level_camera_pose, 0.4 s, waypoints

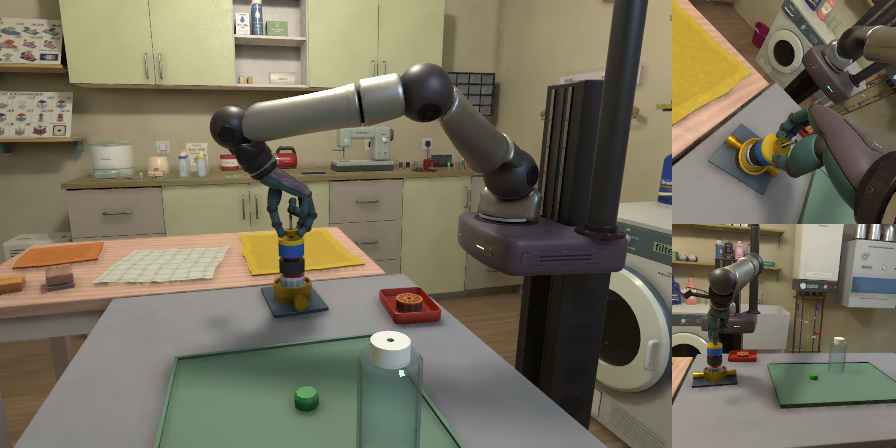R -94 211 869, 0 100 0, 90 0 43, 23, tips 15 27 124, 24 64 125, 6 65 126, -10 43 56, -22 41 51. Base. Camera 1187, 0 22 97, 100 0 0
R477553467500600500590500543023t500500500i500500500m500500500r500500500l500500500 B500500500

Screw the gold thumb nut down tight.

R477553467500600500560500580037t500493500i500509500m500508500r500498504l500499503
